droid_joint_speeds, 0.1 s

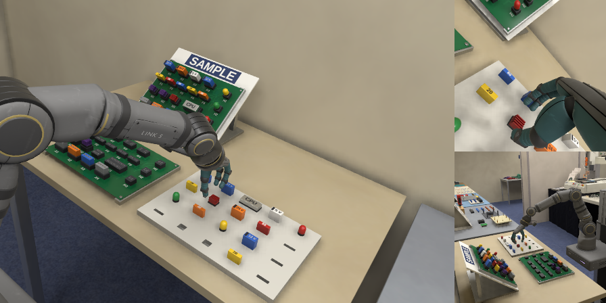R joints 18 16 3 98 17 31 -27, 554 -95 43, 0 0 -100, 100 0 0, 39, tips 12 13 104, 20 65 105, 5 65 105. Torso joints 427. Base. Camera -52 -471 581, 74 43 -52, 57 -81 14

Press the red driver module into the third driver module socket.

[0.00, 0.00, 0.00, 0.00, 0.00, 0.00, 0.00, 0.52, 0.000, 0.000, 0.000, 0.000, 0.000, 0.000, 0.000, 0.000, 0.000, 0.000, 0.000, 0.000, 0.00]
